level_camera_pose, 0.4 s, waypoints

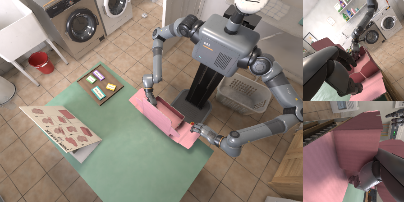R -38 1102 447, -48 69 -54, 74 -1 -67, 0, tips 14 38 122, 24 51 125, 6 52 124, -13 53 120. L 278 978 257, -33 92 23, 69 40 -60, 45, tips 17 -17 124, 26 -78 125, 6 -78 124, -15 -78 121. Base. Camera 1124, -1 91 42, 100 1 0
R490775362452569446574499433000t500500500i500500500m500500500r500500500 L569744314467592523569540440045t500500500i500500500m500500500r500500500 B500500500

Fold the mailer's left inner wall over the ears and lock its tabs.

R490778362451568445574500433000t506527488i499482492m500494497r500498500 L574754298460589521563543435046
